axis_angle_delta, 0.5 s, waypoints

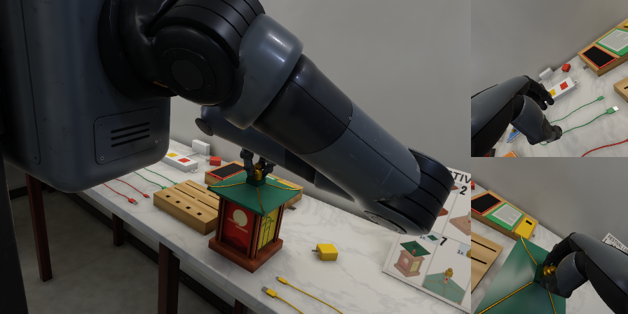R 450 -112 223, 0 0 -100, 96 -29 0, 18, tips 16 29 123, 25 63 125, 6 64 124, -14 42 57. L 538 380 208, -1 0 -100, -100 0 1, 42, tips 16 -17 124, 26 -76 124, 6 -76 124, -13 -40 67. Base. Camera -208 -432 537, 81 47 -36, 53 -84 10

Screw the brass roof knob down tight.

right position: 0.0 0.0 0.0; rotation: -0.14 0.65 0.75 0.8; gripper: 0.6; thumb: 0.1 -0.1 0.0; index: 0.0 0.1 0.0; middle: 0.0 0.1 0.0; ring: 0.0 0.1 0.0
left position: 0.0 0.0 0.0; gripper: 4.2; thumb: 0.0 0.0 0.0; index: 0.0 0.0 0.0; middle: 0.0 -0.1 0.0; ring: 0.0 0.0 0.0
base: 0.0 0.0 0.0
